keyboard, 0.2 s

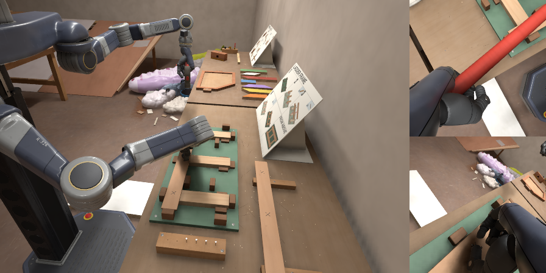R -62 533 687, -4 99 14, -31 -14 94, 4, tips 18 34 106, 18 61 108, 6 44 74, -10 40 66, -21 39 59. L -119 382 1099, -63 76 -17, -78 -61 14, 0, tips 35 -65 102, 21 -42 64, 5 -40 64, -10 -37 60, -22 -34 57. Base. Camera 573, 2 55 84, 100 -3 0

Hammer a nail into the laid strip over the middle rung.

R> d1 f1 w1 q1 L> middle 0 -2 1
